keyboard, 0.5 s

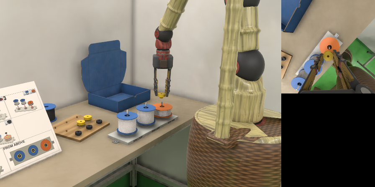R 107 442 1431, 0 100 0, 100 0 4, 36. Base. Camera 596, 0 30 95, 100 -1 0

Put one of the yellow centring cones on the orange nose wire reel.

> d4 f6 w2 x11
